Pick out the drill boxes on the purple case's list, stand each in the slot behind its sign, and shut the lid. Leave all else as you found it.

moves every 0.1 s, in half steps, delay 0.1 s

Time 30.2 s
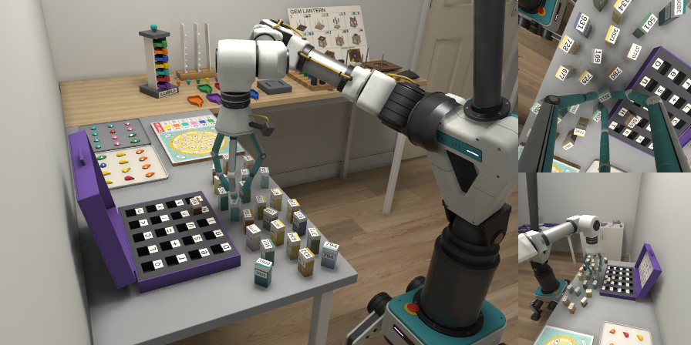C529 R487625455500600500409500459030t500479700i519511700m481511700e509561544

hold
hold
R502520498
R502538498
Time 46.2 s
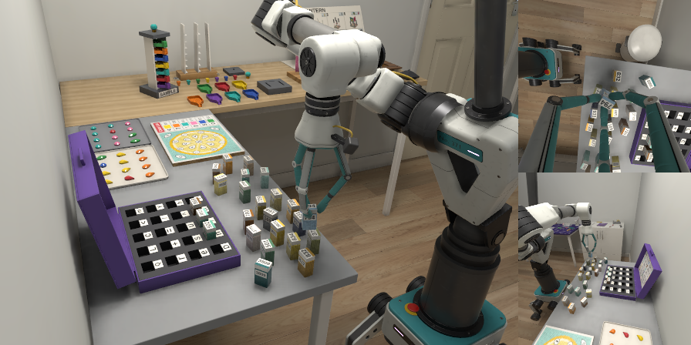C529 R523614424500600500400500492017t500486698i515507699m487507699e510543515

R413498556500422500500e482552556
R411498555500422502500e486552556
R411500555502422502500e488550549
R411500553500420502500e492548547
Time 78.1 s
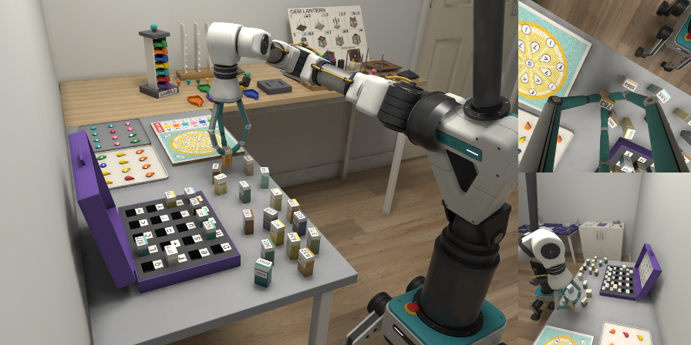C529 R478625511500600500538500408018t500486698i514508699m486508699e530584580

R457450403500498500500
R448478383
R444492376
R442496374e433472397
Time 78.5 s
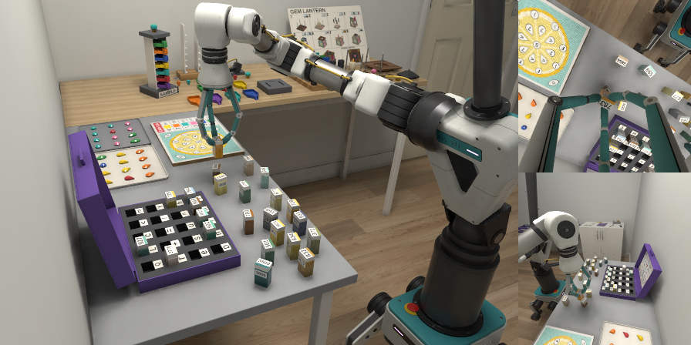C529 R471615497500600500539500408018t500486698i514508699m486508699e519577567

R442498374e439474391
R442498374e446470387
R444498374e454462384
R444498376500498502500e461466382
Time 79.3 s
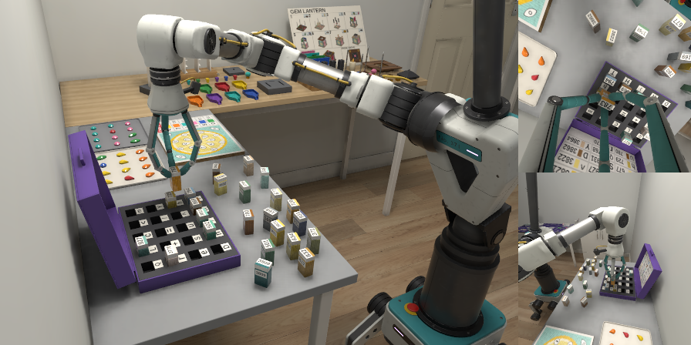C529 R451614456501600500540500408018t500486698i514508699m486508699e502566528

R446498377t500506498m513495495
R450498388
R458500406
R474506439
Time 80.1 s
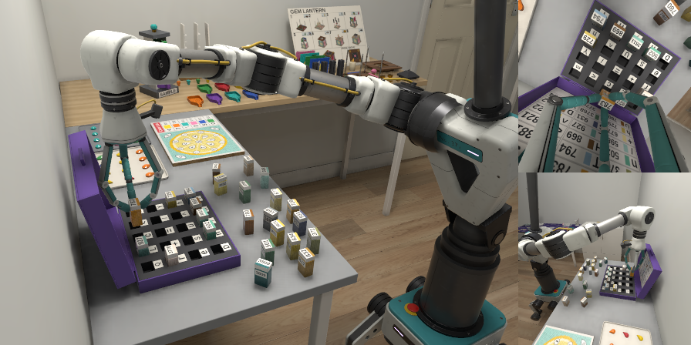C529 R437616427500600500540500408018t500486698i514508699m486508698e501565491

hold
hold
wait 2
R506498501
hold
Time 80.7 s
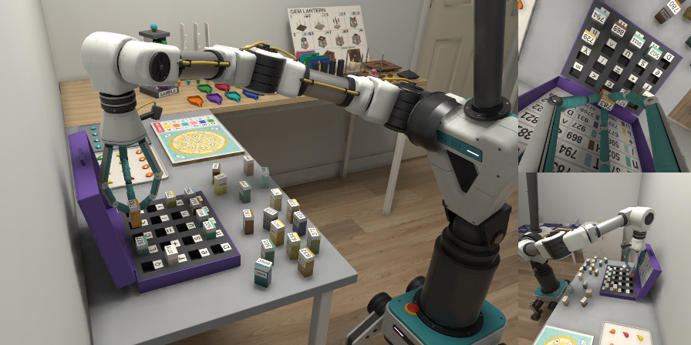C529 R437617427500600500540500408018t500486698i514508699m486508698e501565492

hold
hold
R504516501496500499500
R504534501494502499500i486496496
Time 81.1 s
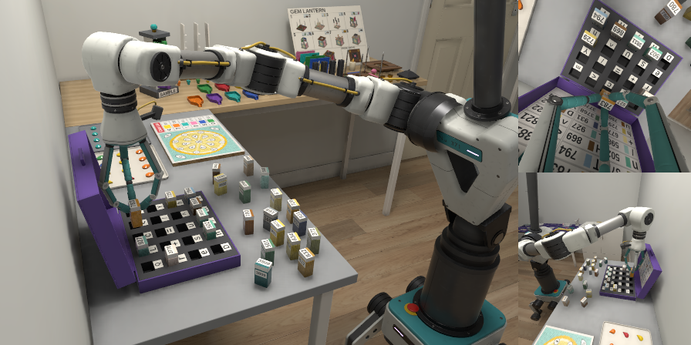C529 R437617427500600500540500408018t500486698i514508699m486508698e501566493

R504546503
R502544500e492524509
R504540499e495520505
R504536499e494518499
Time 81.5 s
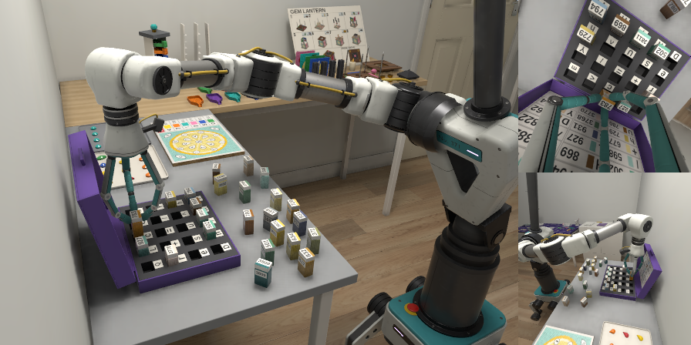C529 R437624428501600498539497408018t500486698i514509699m486508699e499569496

R504534501e494520499
R502530500
hold
R504508499
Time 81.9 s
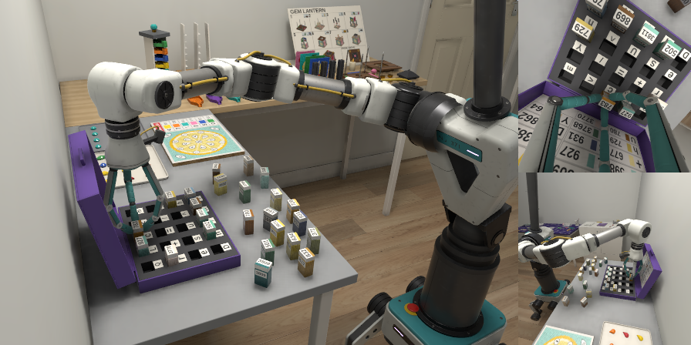C529 R437630428501600497539497408018t500486698i514509699m486508699e499571498

hold
Rt500505499i486494495m514495495
hold
hold
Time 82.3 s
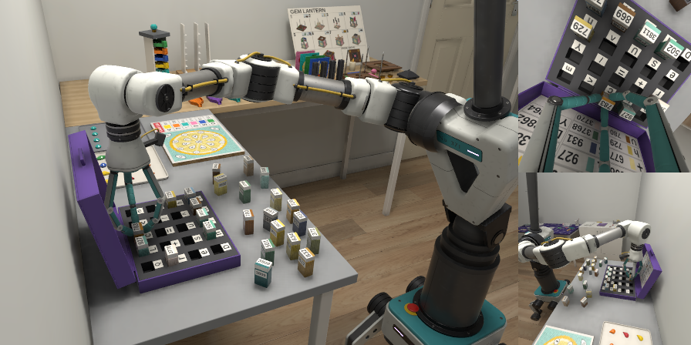C529 R437631427501600497539497408018t500486698i514508699m486508699e498572498

Rt500503499i493497498m507498498
Rt500500499i500501500m500500501
Rt500499500i501501500m499500500
Rt500498500i501501500m499501500
Rt500498500i501501500m499501499
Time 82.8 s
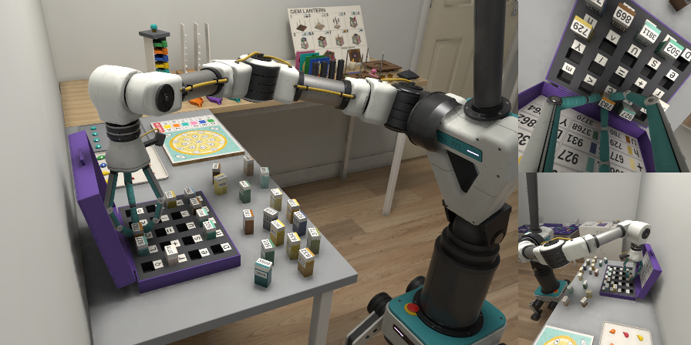C529 R437631427501600497539497408021t500485698i515509699m484508699e498572498

Rt500498500i501501500m499501500
Rm499501500
Rt500498500i501501500
R504484501t500497501i502501500m499501500
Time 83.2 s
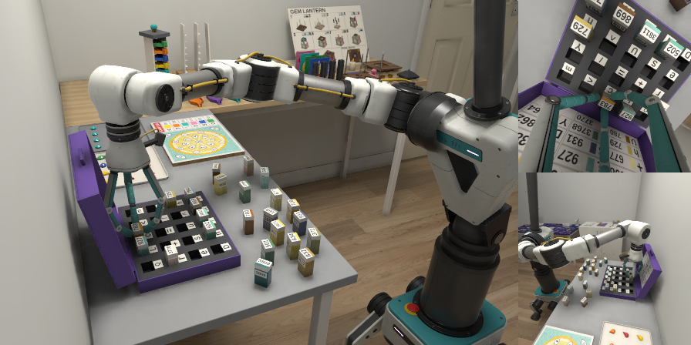C529 R437631427501600497539497408025t500483698i517510699m483510699e498572498

R504458501t500497501
R522440511500502500500
R552436525m499501500
R583454544t500499500e502480590
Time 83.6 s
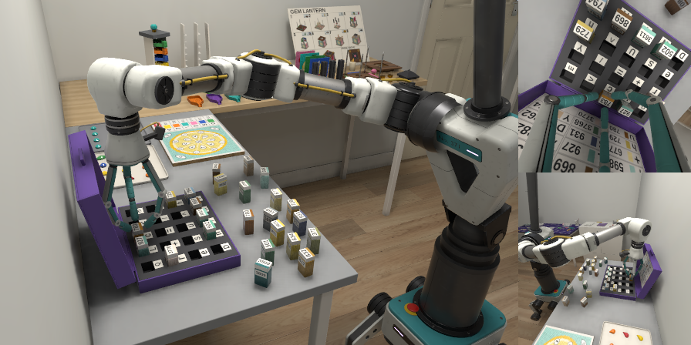C529 R438626428501600497539497408029t500479699i518511699m482510699e499570498

R602474558502502500500e504488611
R614492562e507494614
R618500563502504498500
R620502563
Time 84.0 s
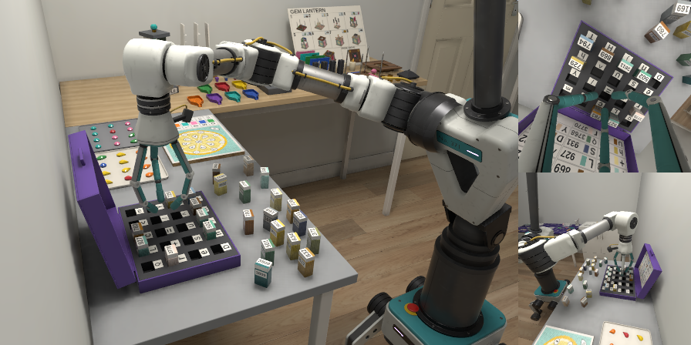C529 R455621437500600498538498407030t500479699i518511699m481511699e500567520

R622500564502504498500
R622502564e521508588
R620500563e525506587
R620500561500502498500e528506583
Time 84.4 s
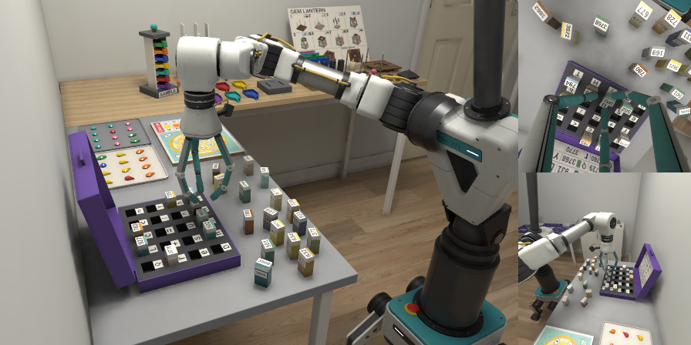C529 R472622446499600499536499407030t500479699i518511699m481511699e503568532

R618502563502504498500e529506577
R618502563e530506572
R618502563e533506570
R611502557502502498500e531506566
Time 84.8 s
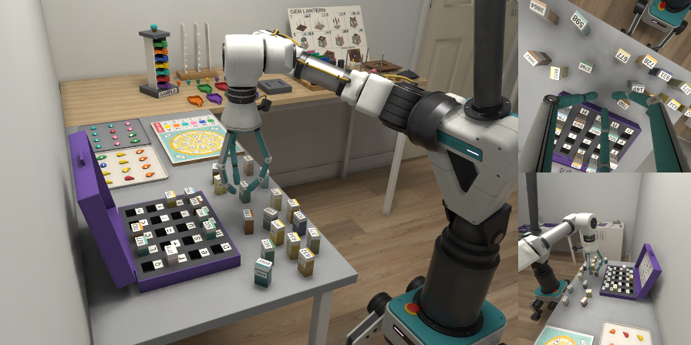C529 R494622458499600499534500406030t500479699i518511699m481511699e509568549

R600500551
R576504538
R545510521
R519512508
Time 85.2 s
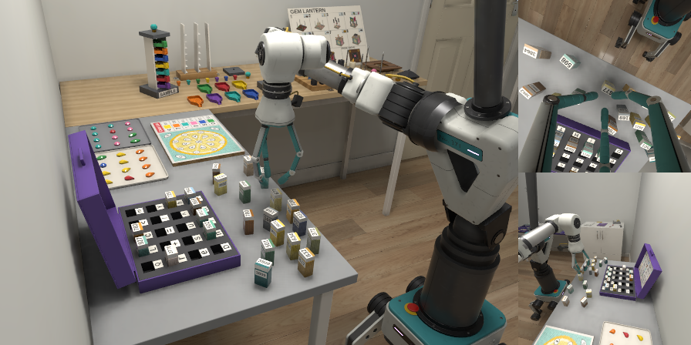C529 R508623466499600500533500406030t500479699i518511699m481511699e513568556

R506508501
hold
hold
R502498498
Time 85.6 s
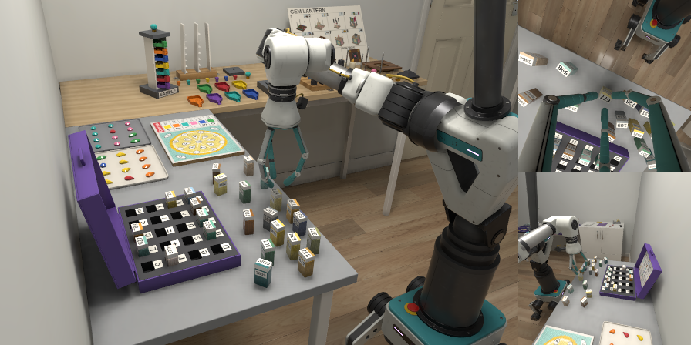C529 R510625467500600500533500406030t500479699i518511699m481511699e513569557

hold
hold
hold
R500498498
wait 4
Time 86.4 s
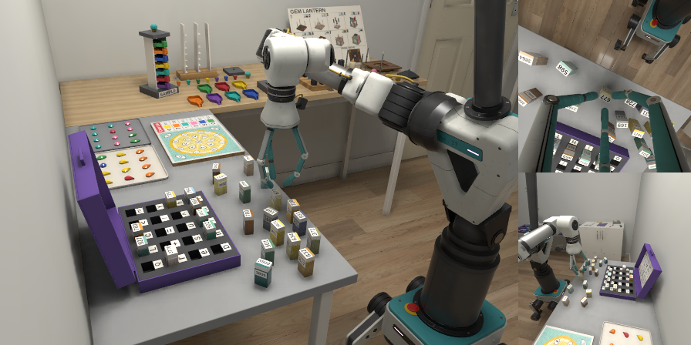C529 R510625467500600500533500406030t500479699i518511699m481511699e513569557

R502518498
R502538498500502500500
R504546499
R502538498t500501500i498499500m501499500
R504522499t500504500i497498500m503498500
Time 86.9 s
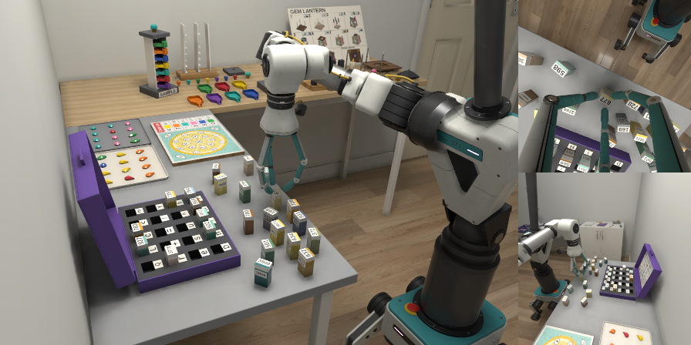C529 R510630467500600500533500406030t500479699i518511699m481511699e513572557

R502510498i497498500
Rt500504500i497498500m503498500
Rt500504500i497498500m503498500
Ri501500500m499501500
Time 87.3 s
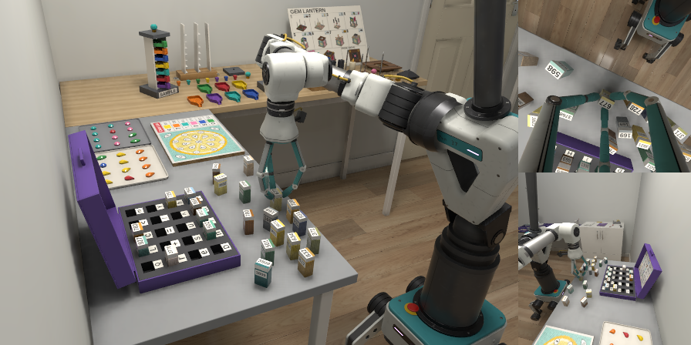C529 R510633467500600500533500405022t500483699i515509699m484509699e513573557

R502492498t500502499i495497498m504498498
R502464498t500505498i489494496m510494496
R501432496t500508497i486492495m514492496e503472495
R486402487500498500500i488494496m513494496e500458482
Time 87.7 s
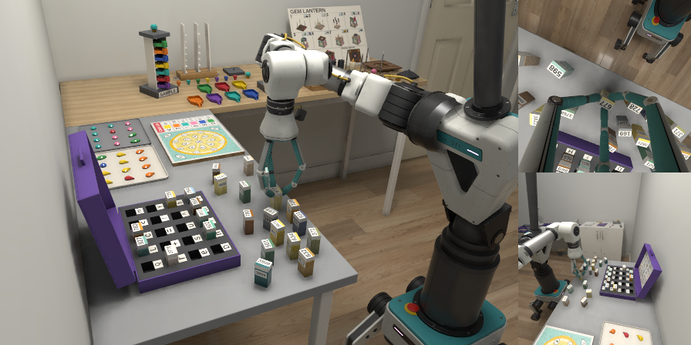C529 R510630467500600500533500405018t500486698i514507699m485507698e513573557

R469394471
R439418447500496500500
R417454428500496500500
R397484416500496500500e461492410
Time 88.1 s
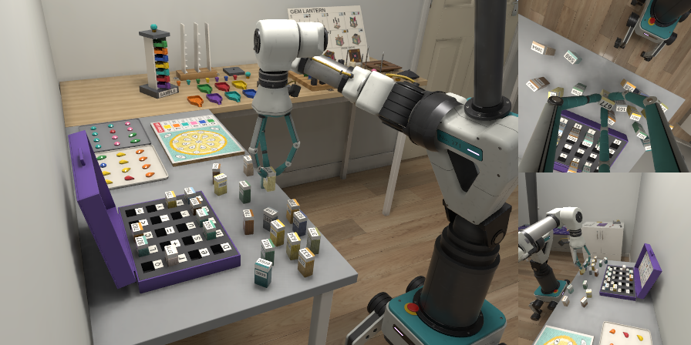C529 R504615462500600500534500406017t500486698i514507699m486507699e512565552

R390496410500496500500e462494405
R390498408500496502500e467494403
R392498408500496502500
R392500408500496502500
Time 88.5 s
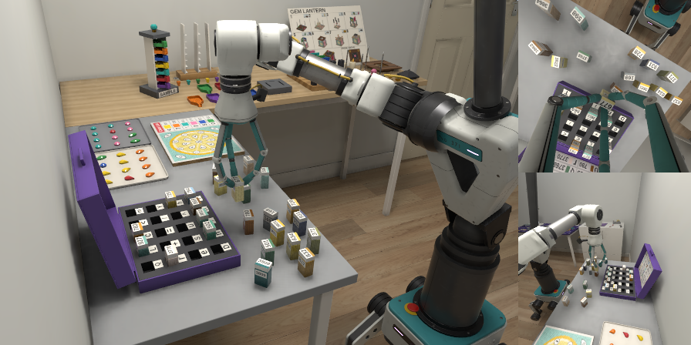C529 R485614447501600500536500407017t500486698i514507699m486507699e505563536

R392498410499496504500
R390500408499496504500e482504380
R392498410499496504500e489502375
R402498419500496502500e496504379
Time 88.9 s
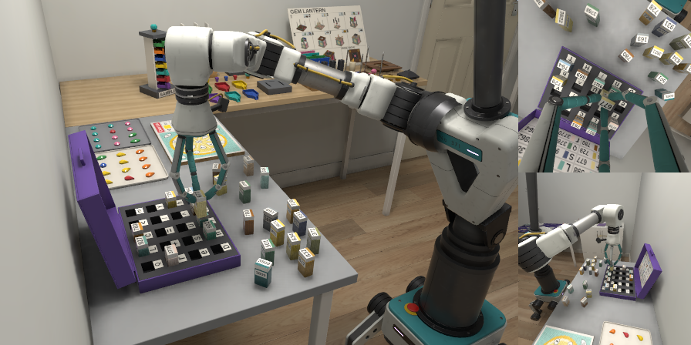C529 R466615432501600500538500408017t500486698i514507699m486507699e501563517

R418500432e501504388
R448506457499498504500
R474510476
R493510493
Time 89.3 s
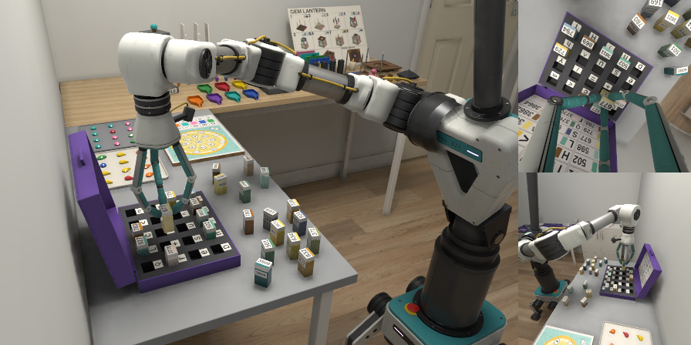C529 R453616421501600501540500408017t500486698i514507699m486507699e501563498

hold
hold
hold
hold
hold
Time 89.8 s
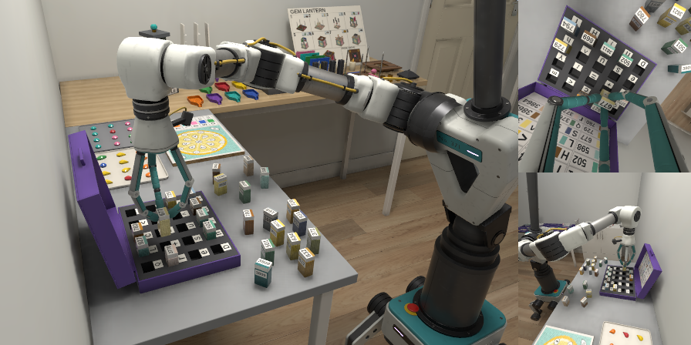C529 R453617421500600500540500408017t500486698i514507699m486507699e500564498

hold
R504496501
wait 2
R504516501498500500500
R504534501496500499500
R502548502
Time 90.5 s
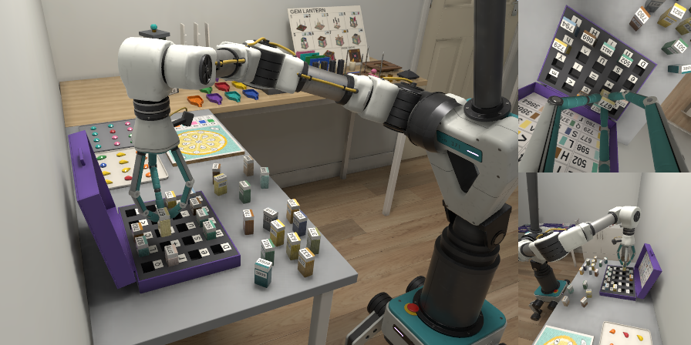C529 R453618421500600500540500408017t500486698i514507699m486507699e500564498

R502546500
R502542498
R504536499
R504534499
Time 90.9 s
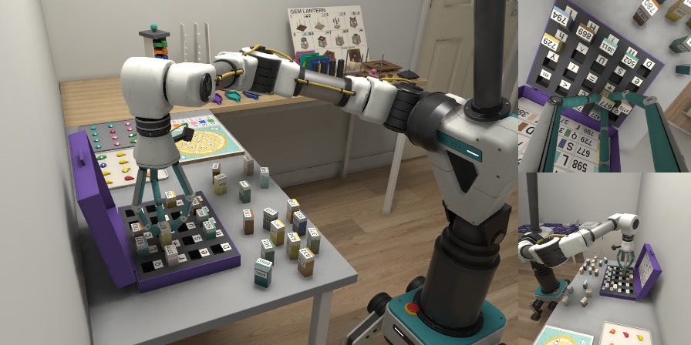C529 R453626421500600498540498408017t500486698i514507699m486507699e499569501

R504530501
R502518500
hold
hold
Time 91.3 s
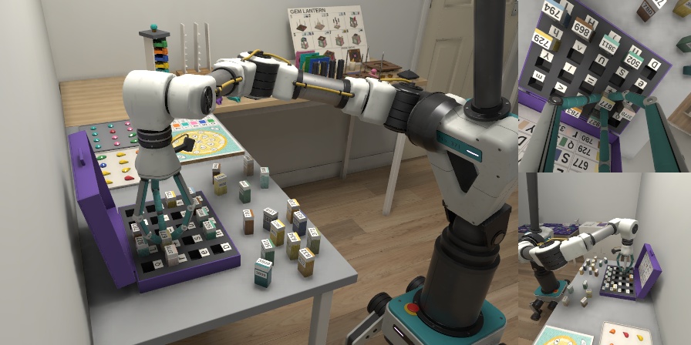C529 R453631421500600498540498408017t500486698i514507699m486507699e498572502

R504498499
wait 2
Rt500503499i494497498m506497498
Rt500501500i500500501m501500500
Rt500499500i501501500m499501500
Rt500498500i501501500m499501500
Rt500498500i502501500m499501500
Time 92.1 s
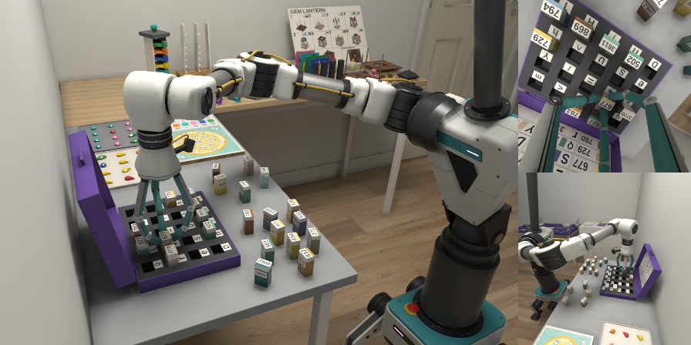C529 R453631421500600498540498408020t500485698i515507699m484508699e498572502

Rt500498500i502501500m498501500
hold
Rt500498500i501501500m500501500
R502484500t500497501i501502500m500501500e502492492
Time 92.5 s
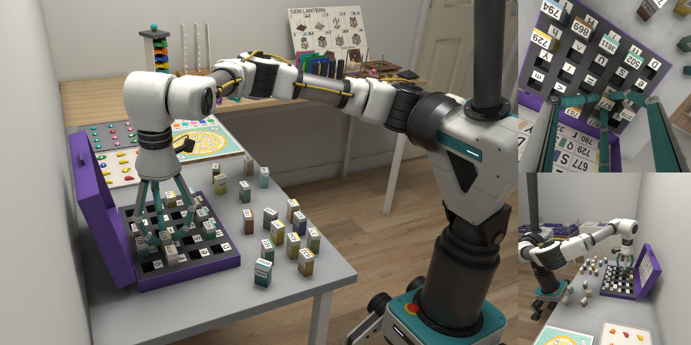C529 R453631421500600498540498408025t500482698i517509699m482510699e498572502

R504458501500498500500t500497501i501502500e504480489
R521440508500494500500i501501500m499501500e506472501
R551436521500486500500t500499500e506474530
R580454537500480500500t500499500e504482560
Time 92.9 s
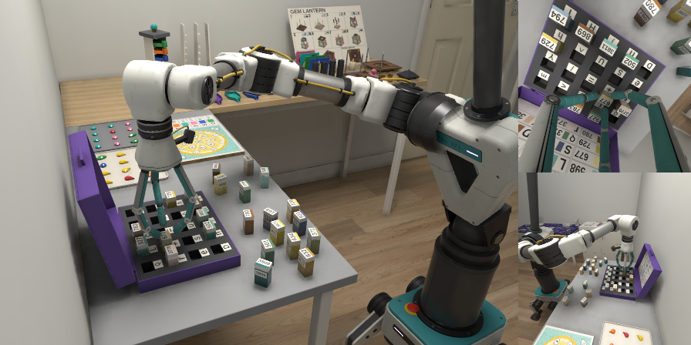C529 R454625422500600498542498409029t500479699i518510699m482511699e499569502

R602474550500476500500
R613492554502476500500
R617500555502476500500
R619502555502476500500e509504575
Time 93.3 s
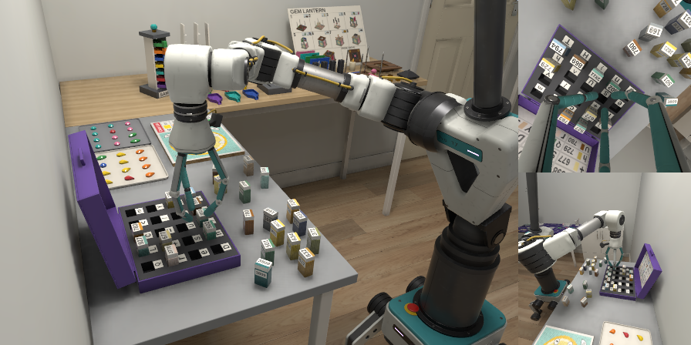C529 R470621429500600499553499415030t500479699i518510699m481511699e500566514

R619502555502476498500e511504574
R619502555502476498500e514500570
R619502555502476498500
R612502552502478498500
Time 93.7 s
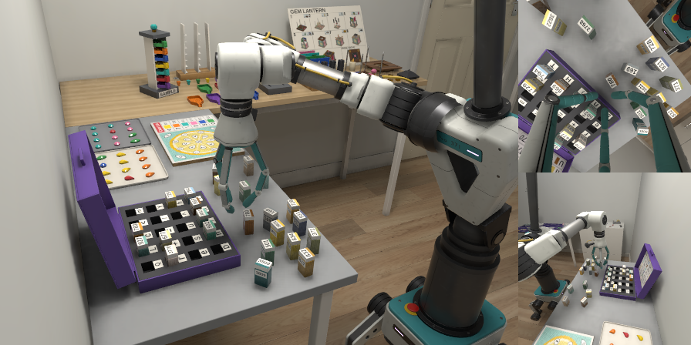C529 R492622440499600499566500425030t500479699i518510699m481511699e502566530

R601502547500480498500
R575506534500486498500
R543512519
R519512506
